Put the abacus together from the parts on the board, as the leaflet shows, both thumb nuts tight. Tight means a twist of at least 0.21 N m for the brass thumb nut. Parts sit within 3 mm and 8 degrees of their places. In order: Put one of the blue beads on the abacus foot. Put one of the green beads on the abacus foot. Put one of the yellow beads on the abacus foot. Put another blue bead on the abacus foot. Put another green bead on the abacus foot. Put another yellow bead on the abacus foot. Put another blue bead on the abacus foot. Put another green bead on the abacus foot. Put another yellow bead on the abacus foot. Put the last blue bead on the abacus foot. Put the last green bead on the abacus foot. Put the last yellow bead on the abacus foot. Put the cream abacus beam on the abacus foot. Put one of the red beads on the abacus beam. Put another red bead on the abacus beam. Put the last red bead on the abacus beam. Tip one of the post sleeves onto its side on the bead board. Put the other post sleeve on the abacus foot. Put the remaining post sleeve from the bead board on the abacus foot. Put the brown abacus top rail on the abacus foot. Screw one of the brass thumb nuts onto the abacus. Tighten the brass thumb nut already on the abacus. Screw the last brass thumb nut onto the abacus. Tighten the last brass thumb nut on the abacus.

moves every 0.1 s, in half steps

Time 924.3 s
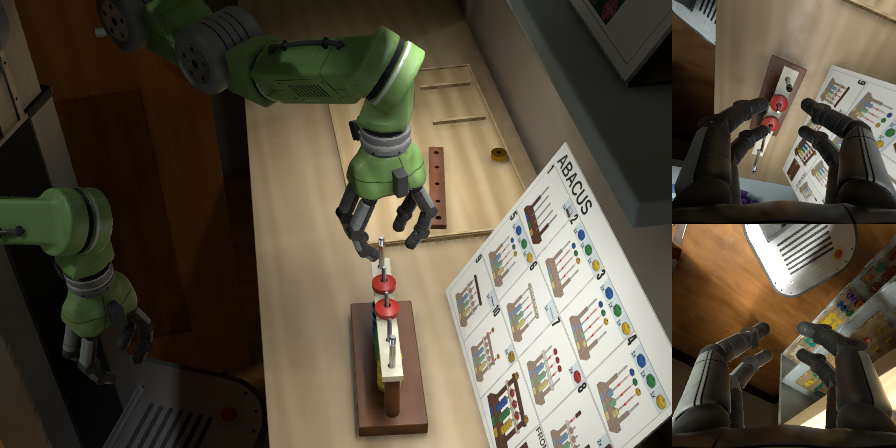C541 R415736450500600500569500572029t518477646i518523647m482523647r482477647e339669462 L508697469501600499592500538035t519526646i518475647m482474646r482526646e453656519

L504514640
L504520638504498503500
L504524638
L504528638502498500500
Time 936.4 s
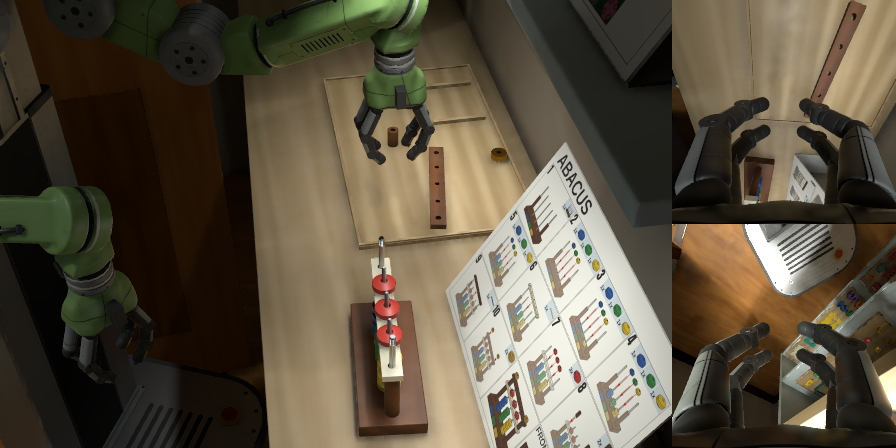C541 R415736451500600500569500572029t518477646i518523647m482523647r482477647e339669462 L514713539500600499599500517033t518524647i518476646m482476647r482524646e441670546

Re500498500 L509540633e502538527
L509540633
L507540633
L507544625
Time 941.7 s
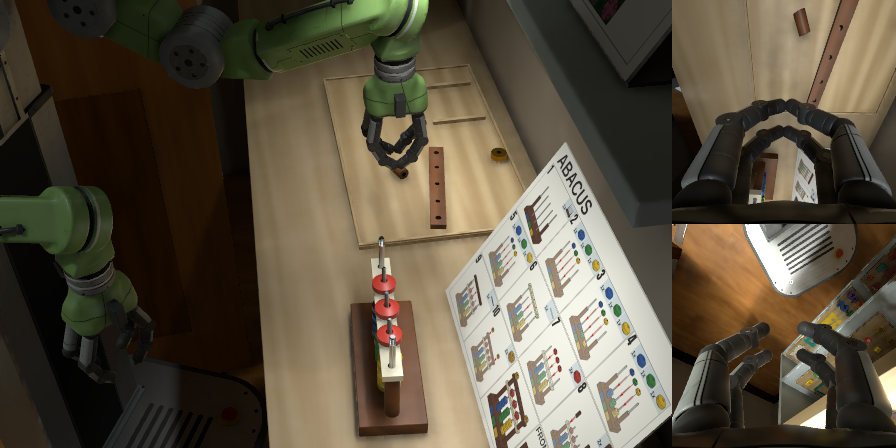C541 R415736451500600500569500572029t518477646i518523647m482523647r482477647e339669462 L514710525501600501599499513000t518509645i518494644m482494646r482506646e442669543

Lt500499502i500499503
Lt500496501i500503501
Lt500495500i500504500
L500500502500500500500t500497499i500504498m500507497r500493497
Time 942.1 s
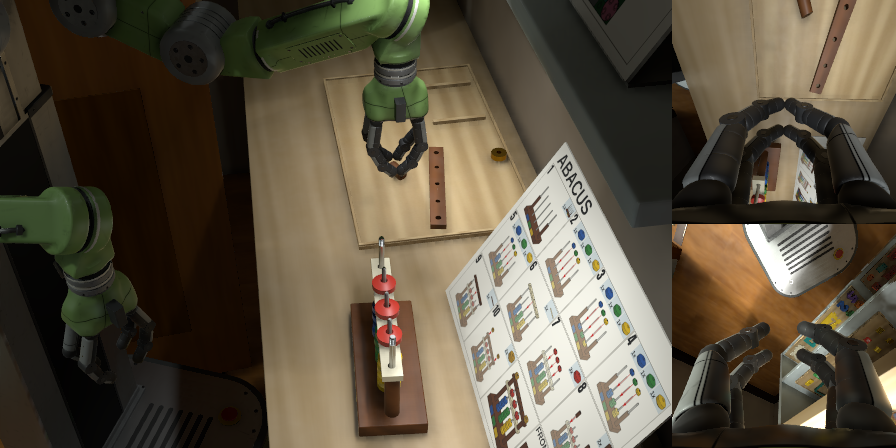C541 R415736451500600500569500572029t518477646i518523647m482523647r482477647e339669462 L514708521500600500599500512000t518507647i518493647m482493648r482507648e443667542

Lt500494497i500510496m500512495r500488495
L499500506t500494496i500510495m500512494r500488494
L504504529t500501499i500502498m500503497r500497497e496498510
L509510558498498500500t500512500i500488500m500489499r500511499e497500516
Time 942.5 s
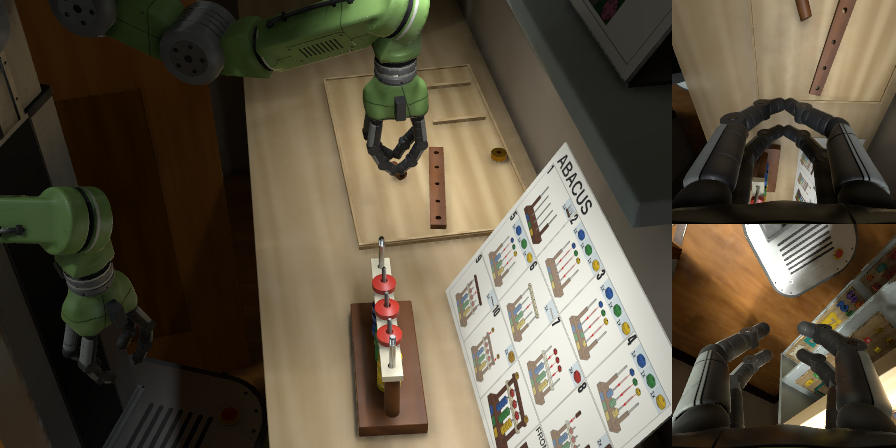C541 R415736450500600500569500572029t518477646i518523647m482523647r482477647e339669462 L514708524500600500599500512000t518507646i518495646m482494647r482506647e443667543

L512518591498496500500t500517501i500481501m500481500r500518500
L515524612500494500500i500483501r500517501
L517524620502494500500t500507500m500490500
L519522621502494500500r500504500
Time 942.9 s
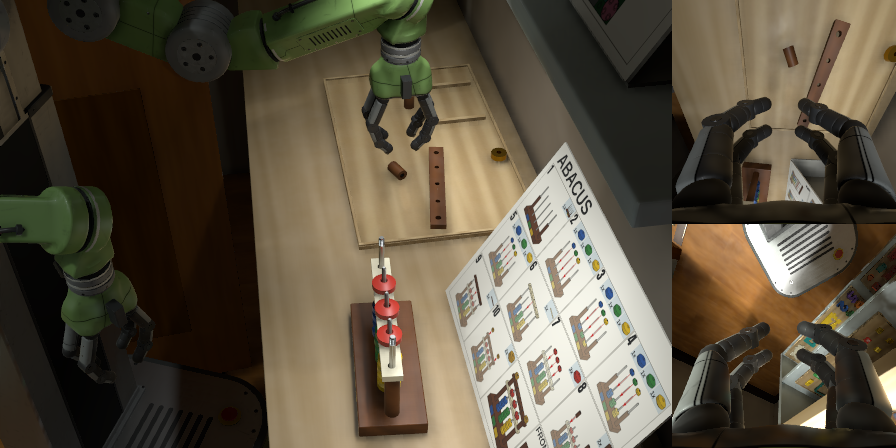C541 R415736451500600500569500572029t518477646i518523647m482523647r482477647e339669462 L517713545500600499599500516030t518523647i518477647m482477647r482523647e443670548

L519522622502494500500
L517524622502494498500
L517524622502494498500
L519522622502494498500
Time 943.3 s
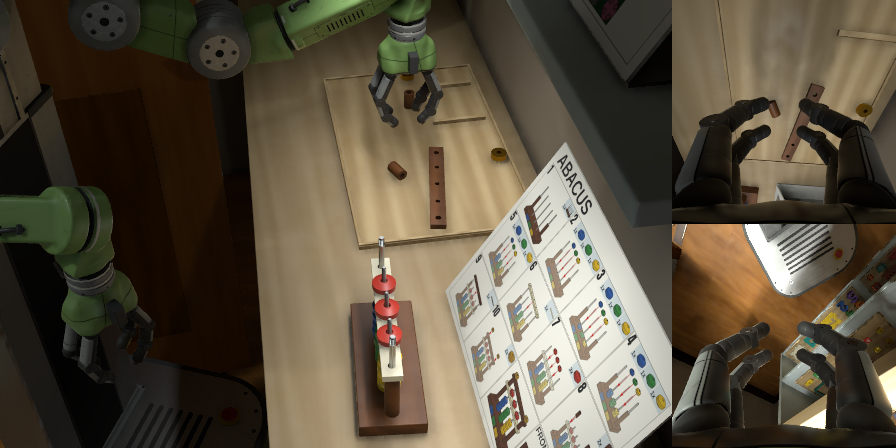C541 R415736451500600500569500572029t518477646i518523647m482523647r482477647e339669462 L521718570499600499598501520032t518524647i518476647m482476646r482524647e448672554

L519522622502494498500
L517524622502494498500
L518524618
Re500502498 L516528606502496498500e535508548
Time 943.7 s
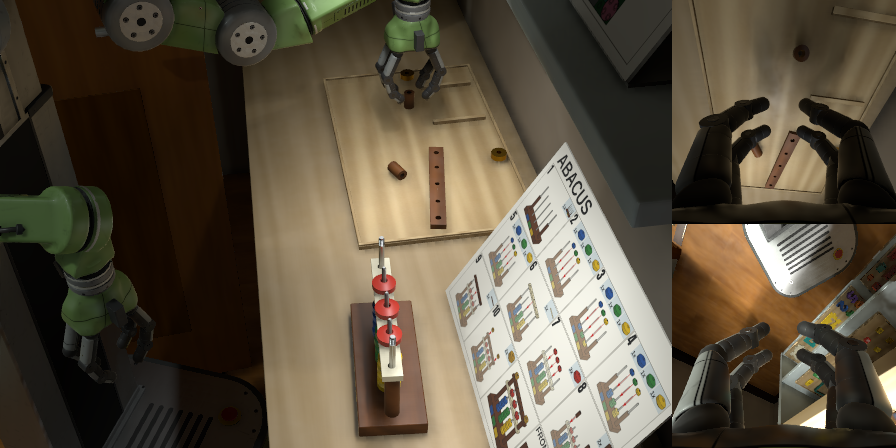C541 R415736451500600500569500572029t518477646i518523647m482523647r482477647e339669462 L525723595499600499597501524032t518524647i518476647m482476646r482524647e456672564

L511540573502496498500e523514534
Re500504500 L506544537e510518516
L502528512
hold
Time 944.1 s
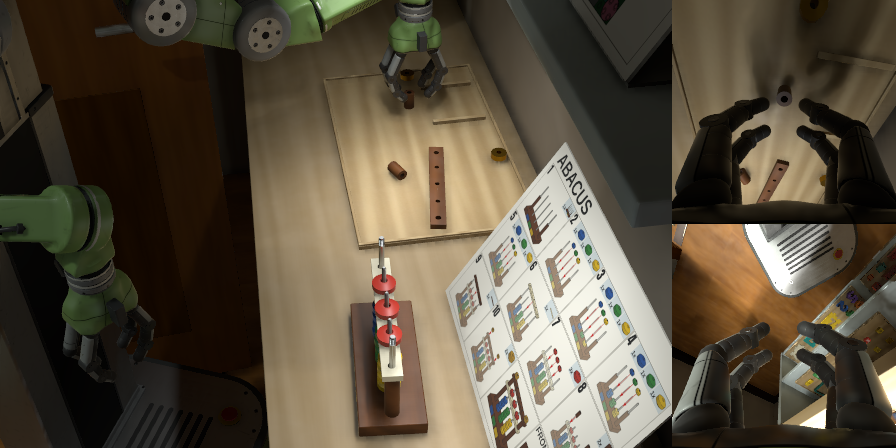C541 R415735451500600500569500572029t518477646i518523647m482523647r482477647e339669462 L526731606499600499597501525032t518524647i518476647m482476646r482524647e459675570

hold
L498498498
hold
hold
hold
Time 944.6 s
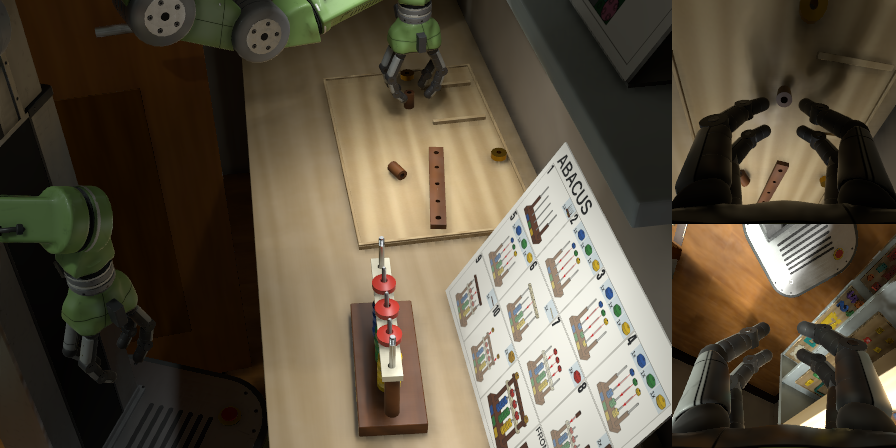C541 R415736451500600500569500572029t518477646i518523647m482523647r482477647e339669462 L526731606500600500597500525032t518524647i518476647m482476646r482524647e459675569

L498514498
L498528498
L498534498
L498530500
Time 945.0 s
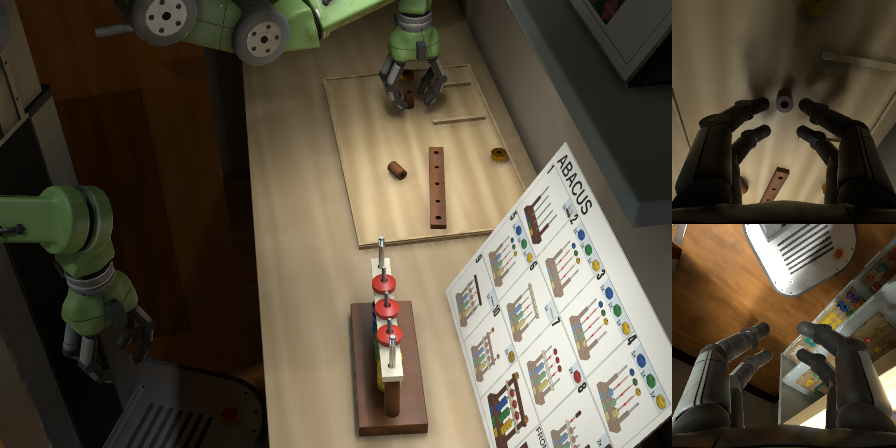C541 R415736451500600500569500572029t518477646i518523647m482523647r482477647e339669462 L526736606500600500597500525032t518524647i518476647m482476646r482524647e459676569

L498518498
hold
hold
L498498500
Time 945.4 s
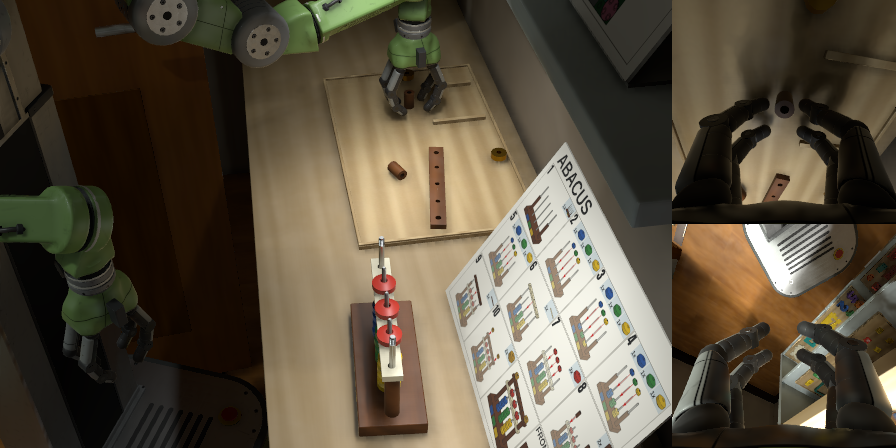C541 R415736451500600500569500572029t518477646i518523647m482523647r482477647e339669462 L526738606500600500597500525032t518524647i518476647m482476646r482524647e459677569

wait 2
Lt500497500i500503500m500502500r500497500
Lt500495500i500505500m500504500r500495500
Lt500495500i500505500m500504500r500495500
Lt500495500i500505500m500504500r500495500
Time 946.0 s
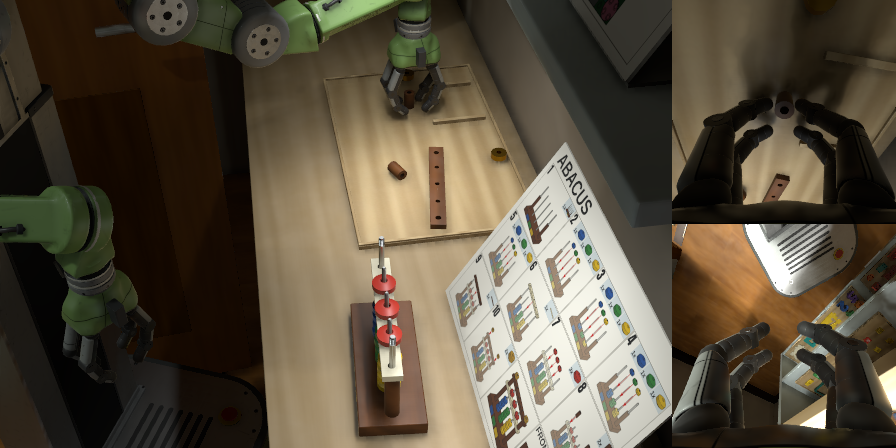C541 R415736451500600500569500572029t518477646i518523647m482523647r482477647e339669462 L526738606500600500597500525022t518519647i518480647m482480646r482519647e459677569

Lt500495500i500505500m500504500r500495500
Lt500495500i500505500m500504500r500495500
Lt500498500i500502500m500504500r500495500
Lt500501500i500500499m500504501r500495500
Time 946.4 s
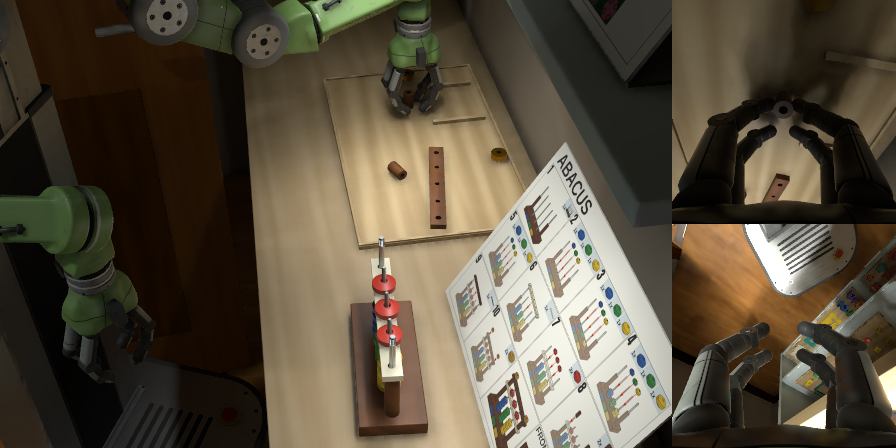C541 R415736451500600500569500572029t518477646i518523647m482523647r482477647e339669462 L526738606500600500597500525017t518516647i518482647m482484646r482514647e459677569

Lm500504500r500495499
Lm500505500r500495500
Lm500506500r500495500
Lm500505500r500496500
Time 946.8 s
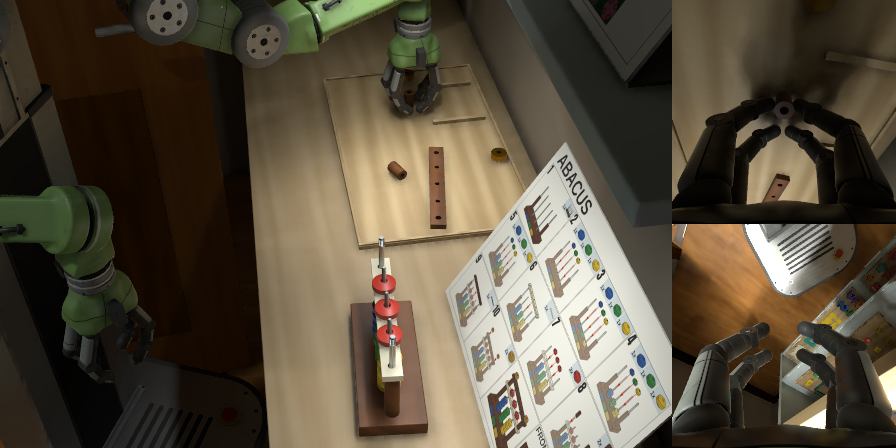C541 R415736451500600500569500572029t518477646i518523647m482523647r482477647e339669462 L526738606500600500597500525019t518517647i518482646m482490647r482508647e459677569

Lm500505500r500495500
Lt500498499m500502499r500499499
Lt500494498i500506498m500506497r500494497
Lt500491497i500511497m500511495r500490495
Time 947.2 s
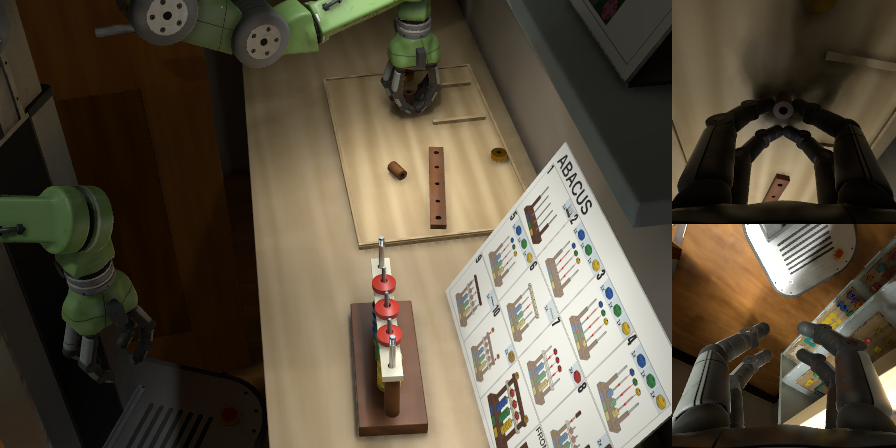C541 R415736451500600500569500572029t518477646i518523647m482523647r482477647e339669462 L526738606500600500597500525016t518515646i518483646m482493646r482506646e459677569

L499494496t500490496i500514495m500513494r500487494
L497472483
L495448465
L492442426502502500500t500492497
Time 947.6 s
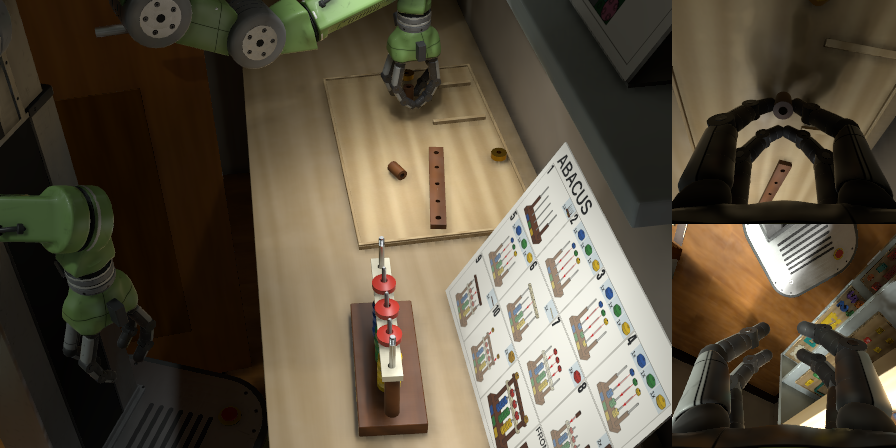C541 R415736451500600500569500572029t518477646i518523647m482523647r482477647e339669462 L526732601500600500597500525014t518514646i518484646m482494646r482505646e457677567

L487450389500504500500
L485458366500506500500
L485458362500506502500
L485460362498506502500
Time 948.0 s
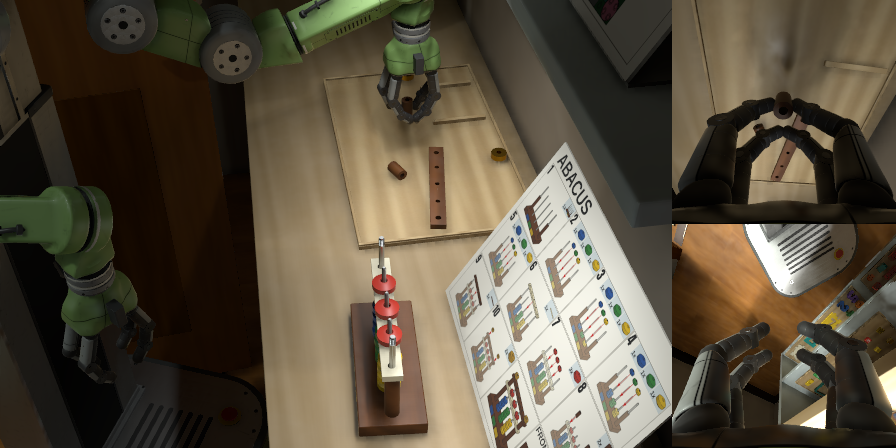C541 R415736451500600500569500572029t518477646i518523647m482523647r482477647e339669462 L523723574501600501598499521014t518514646i518484646m482494646r482505646e450676557

L485460364498504502500
L485462364498504502500
L485460362498504502500
L485460362498506502500
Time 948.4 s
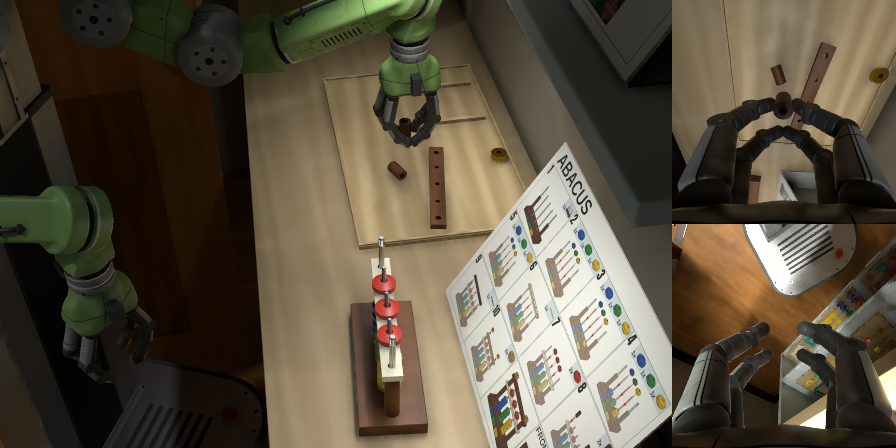C541 R415736451500600500569500572029t518477646i518523647m482523647r482477647e339669462 L520715546501600501598499518014t518514646i518484646m482494646r482505646e446672549

L485460362498506502500
L485462364498506502500
L485460364
L485460362498504502500
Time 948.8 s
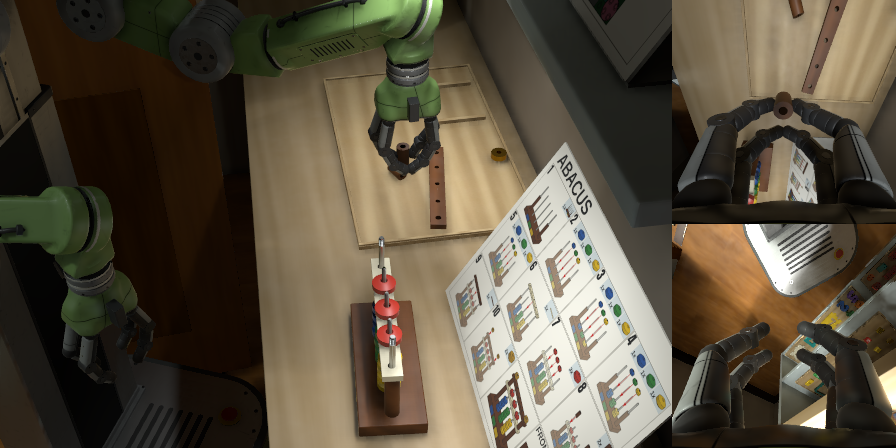C541 R415736451500600500569500572029t518477646i518523647m482523647r482477647e339669462 L518707518500600501599499515014t518514646i518484646m482494646r482505646e447666541

L485460362498506500500
L485462362498506500500
L485466362e527470442
L486470360498504502500e531472434
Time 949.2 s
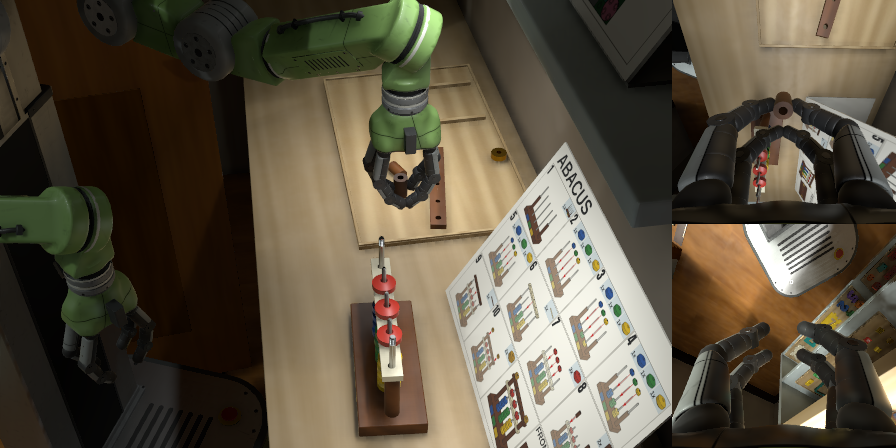C541 R415736451500600500569500572029t518477646i518523647m482523647r482477647e339669462 L515700490500600501599500511014t518514646i518484646m482494646r482505646e452658530

L484476360498506500500
L484480358498506500500
L484484358496504499500
L484486358496504499500
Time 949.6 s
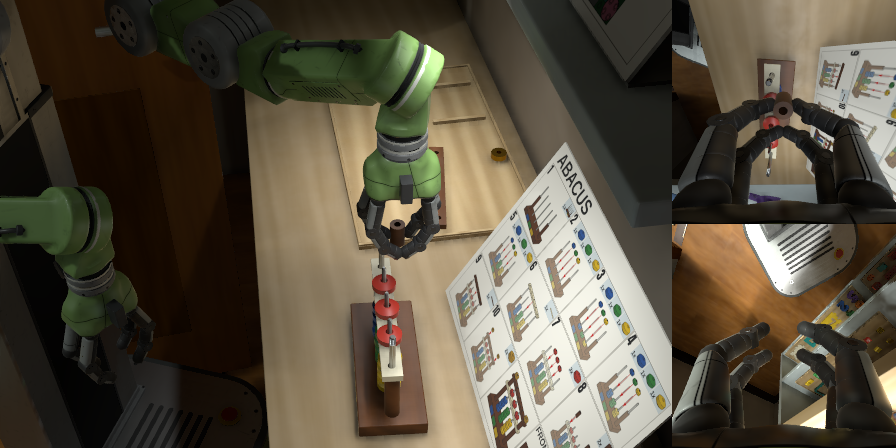C541 R415736450500600500569500572029t518477646i518523647m482523647r482477647e339669462 L512696460500600501600500508014t518514646i518484646m482494646r482505646e458652514

L484490360498504500500
L484494360498506500500
L485496366496506497500
L487502389
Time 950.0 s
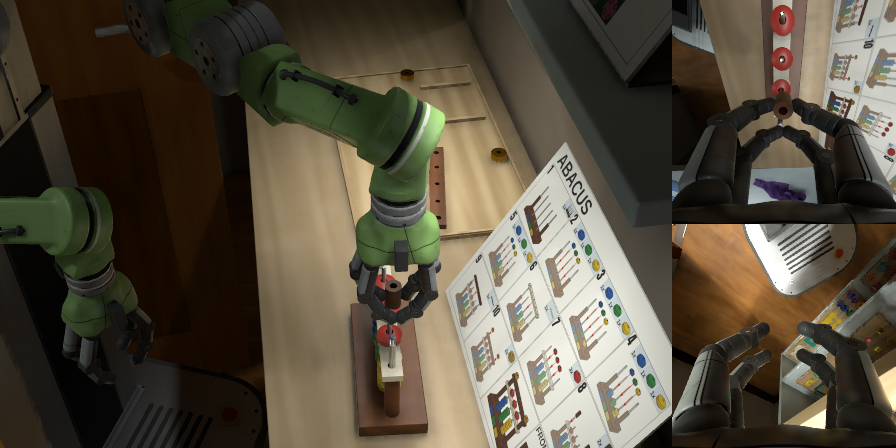C541 R415736450500600500569500572029t518477646i518523647m482523647r482477647e339669462 L510696432499600502600501504014t518514646i518484646m482494646r482505646e463642495

L489506419
L495504457
hold
hold
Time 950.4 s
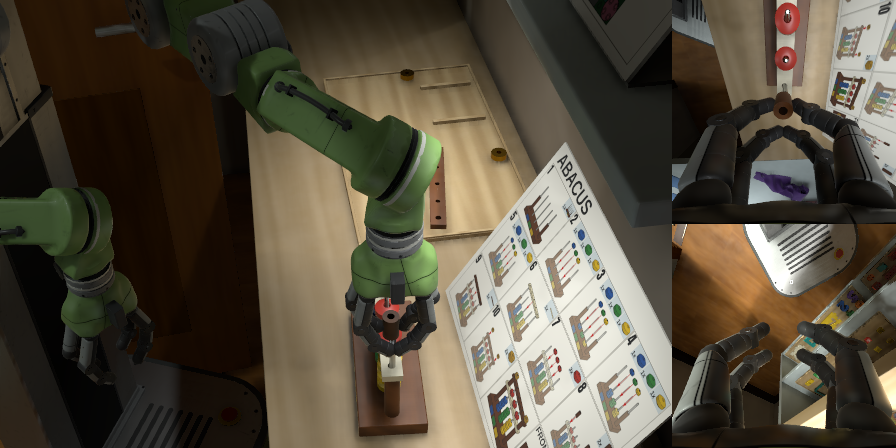C541 R415736450500600500569500572029t518477646i518523647m482523647r482477647e339669461 L509697424500600501600500504014t518514646i518484646m482494646r482505646e464637487

L499498504
hold
hold
hold
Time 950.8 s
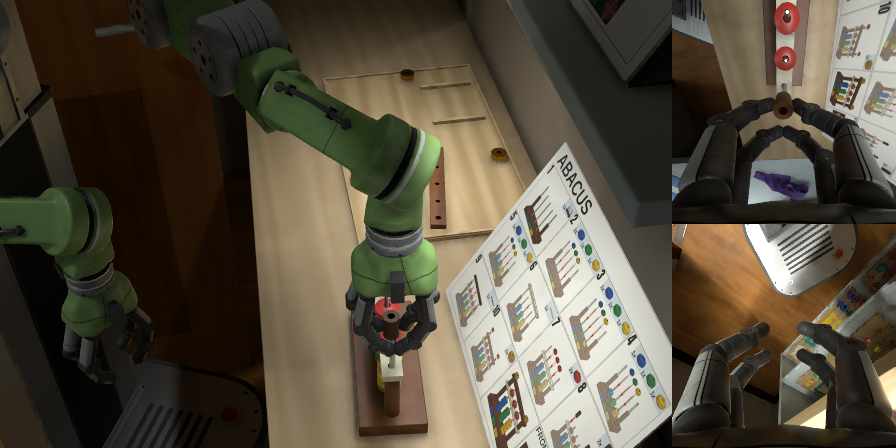C541 R415736450500600500569500572029t518477646i518523647m482523647r482477647e339669462 L509697424500600500600500504014t518514646i518484646m482494646r482505646e464637487

hold
hold
L499498506
hold
hold
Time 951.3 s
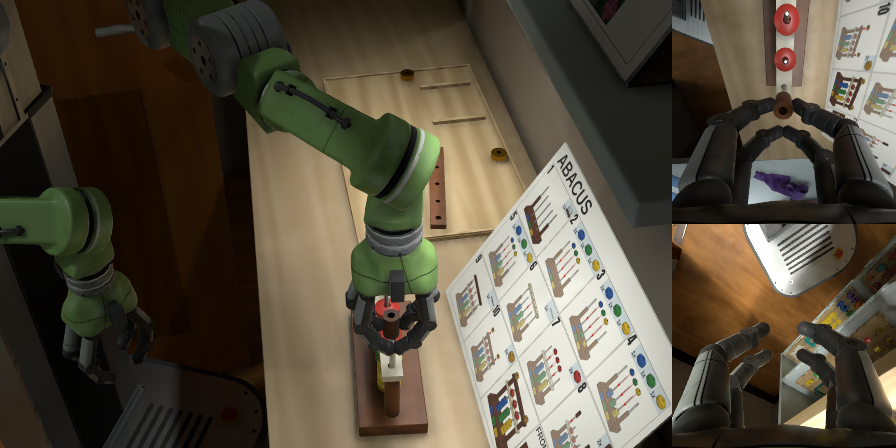C541 R415736450500600500569500572029t518477646i518523647m482523647r482477647e339669462 L509697424500600500600500504014t518514646i518484646m482494646r482505646e464638487

hold
hold
L501502504
L501504504
L501506504
